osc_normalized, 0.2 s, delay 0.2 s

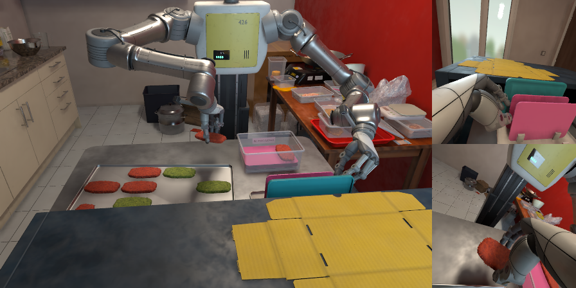R 445 -105 115, -3 0 -100, -91 41 2, 56, tips 12 11 134, 25 83 136, 7 83 136, -11 45 62. L 731 256 118, 28 -68 -68, -96 -22 -18, 14, tips 16 -35 134, 25 -66 135, 7 -66 135, -11 -43 71. Base. Camera 1420 -132 614, -87 4 -48, 5 100 -1

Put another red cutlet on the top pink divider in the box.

[0.021, 0.140, 0.021, 0.001, -0.002, -0.225, 0.21, -0.006, 0.002, -0.001, 0.000, 0.000, 0.000, 0.000, 0.000, 0.000, 0.000, 0.000, 0.000, 0.000, 0.000, 0.000, 0.000, 0.000, 0.000, 0.72, 0.000, 0.000, 0.000, 0.000, 0.000, 0.000, 0.000, 0.000, 0.000, 0.000, 0.000, 0.000, 0.000, 0.000, 0.000]
